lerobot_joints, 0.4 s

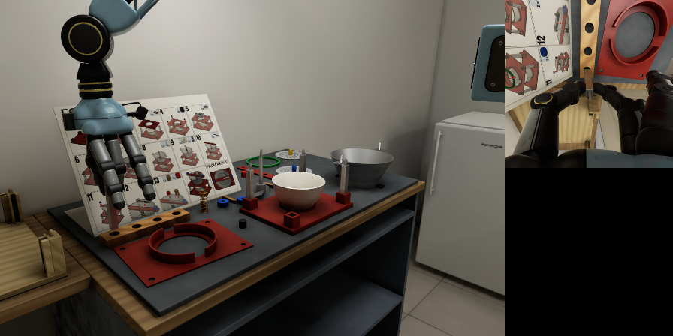R joints 3 64 34 83 -40 48 -120, 776 244 137, -5 2 -100, -96 27 5, 7, tips 0 -16 175, 30 105 171, 0 14 177, -30 105 172. Torso joints 687. Base. Camera 175 722 393, 47 -83 -29, -87 -50 0
{"j1.pos": 2.9, "j2.pos": 64.4, "j3.pos": 33.7, "j4.pos": 83.0, "j5.pos": -40.1, "j6.pos": 47.6, "j7.pos": -119.8, "grip.pos": 5, "thumb_x.pos": 0.0, "thumb_y.pos": -16.4, "thumb_z.pos": 175.1, "index_x.pos": 30.3, "index_y.pos": 105.2, "index_z.pos": 171.3, "middle_x.pos": 0.0, "middle_y.pos": 14.3, "middle_z.pos": 177.2, "ring_x.pos": -30.3, "ring_y.pos": 104.7, "ring_z.pos": 171.6, "t1.pos": 686.8, "forward.pos": 0.0, "left.pos": 0.0, "turn_left.pos": 0.0}

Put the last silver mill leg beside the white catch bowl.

{"j1.pos": 7.6, "j2.pos": 57.1, "j3.pos": 33.2, "j4.pos": 97.0, "j5.pos": -40.9, "j6.pos": 41.6, "j7.pos": -117.7, "grip.pos": 0, "thumb_x.pos": 0.0, "thumb_y.pos": 2.2, "thumb_z.pos": 165.9, "index_x.pos": 30.3, "index_y.pos": 99.2, "index_z.pos": 175.0, "middle_x.pos": 0.0, "middle_y.pos": -14.7, "middle_z.pos": 162.1, "ring_x.pos": -30.3, "ring_y.pos": 98.7, "ring_z.pos": 175.3, "t1.pos": 686.7, "forward.pos": 0.0, "left.pos": 0.0, "turn_left.pos": 0.0}
